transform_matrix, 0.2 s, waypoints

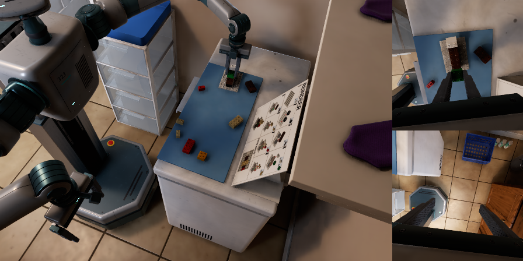R 393 -407 1083, 0 0 -100, 0 -100 0, 128. L 613 422 963, 0 -1 -100, 100 2 0, 30. Base. Camera 768 -540 1927, -17 52 -84, 94 34 1
right matrix: 1.000 0.000 -0.002 0.393 0.000 -1.000 0.001 -0.407 -0.002 -0.001 -1.000 1.083; gripper: 0.128
left matrix: -0.018 1.000 0.003 0.613 1.000 0.018 -0.005 0.422 -0.005 0.003 -1.000 0.963; gripper: 0.030
base: 0.000 0.000 0.000

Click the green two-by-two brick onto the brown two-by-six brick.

right matrix: 1.000 0.000 -0.001 0.393 0.000 -1.000 0.001 -0.407 -0.001 -0.001 -1.000 1.083
left matrix: -0.041 0.999 0.001 0.610 0.999 0.041 0.001 0.437 0.001 0.001 -1.000 0.958; gripper: 0.000
